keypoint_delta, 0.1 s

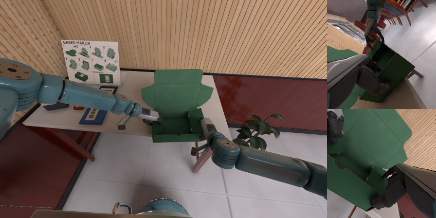R 184 507 309, 2 93 37, 6 -37 93, 45, tips 15 9 124, 15 93 125, 6 45 64. L -44 527 358, 18 97 18, -98 18 1, 17, tips 16 -26 123, 15 -71 125, 6 -45 69. Base. Head 3 49. Camera 1357, 0 75 66, 100 0 0

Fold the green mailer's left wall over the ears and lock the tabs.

R502510505501495503499510477t501504500i501487501m500500500 L501509503492500493484505494t500498500i500504500m500501502 E500500
